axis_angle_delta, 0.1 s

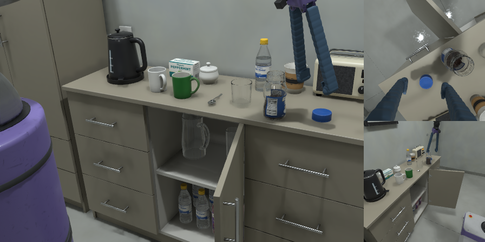R 940 -390 949, 22 -18 -96, 63 78 0, 110. Camera -307 -663 1386, 76 49 -42, 52 -85 -6

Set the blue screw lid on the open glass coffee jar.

position: 1.7 -0.4 -4.3; rotation: -0.55 -0.77 0.33 1.5
